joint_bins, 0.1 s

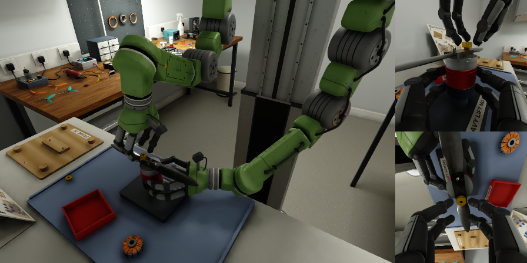R joints -9 -15 64 67 95 162 117, 468 -187 167, -3 -20 -98, 99 -11 0, 27, tips 19 -21 146, 18 21 147, -18 21 146, -18 -21 146. L joints -27 -11 15 64 132 -45 -26, 466 -147 86, 51 -86 0, -86 -51 0, 49, tips 19 32 146, 18 -33 146, -18 -34 146, -18 33 146. Torso joints 829. Base. Camera 784 212 549, -69 -46 -56, -56 83 0

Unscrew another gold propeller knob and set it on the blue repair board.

128 129 126 129 129 127 129 54 128 128 128 128 128 128 128 128 128 128 128 128 128 128 128 128 128 128 128 70 128 128 128 128 128 128 128 128 128 128 128 128 128 128 128 128
